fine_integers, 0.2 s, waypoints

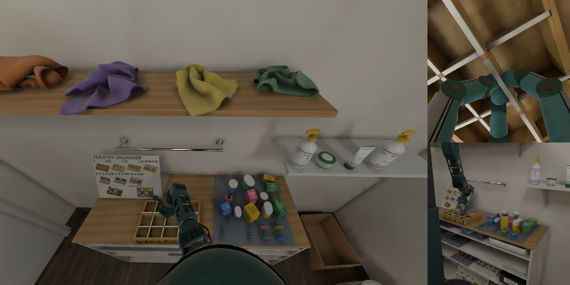R 394 291 65, 6 3 -100, 63 -78 1, 0, tips 0 -6 152, 11 6 152, -6 3 152. Base. Head 8 44. Camera 111 12 943, 71 10 -69, 14 -99 0
39443,29050,6527,-29494,-10386,-1050,19,0,-584,15198,1093,631,15247,-583,336,15160,0,0,0,1392,7667

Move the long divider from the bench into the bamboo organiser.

39492,29090,6152,-29587,-10417,-1025,1886,0,1468,13911,-1553,-880,13295,1882,-1085,13178,0,0,0,1390,7668
